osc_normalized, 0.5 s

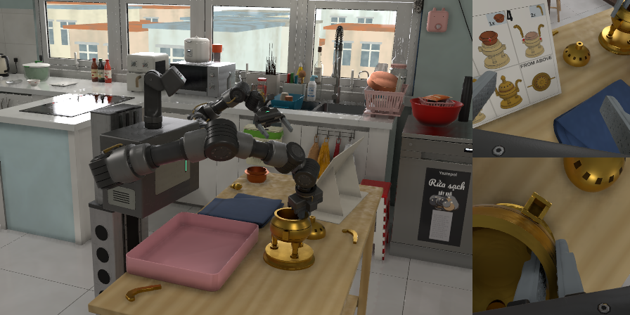R 592 113 128, -13 36 -92, 53 81 24, 11. L 291 557 302, 76 -42 -50, -54 -83 -13, 110. Base. Camera 1179 -1496 842, -45 85 -28, 88 47 2

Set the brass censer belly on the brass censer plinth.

[-0.007, -0.004, 0.001, 0.000, 0.000, 0.000, 1.00, 0.000, 0.000, 0.000, 0.000, 0.000, 0.000, -1.00, 0.000, 0.000, 0.000]
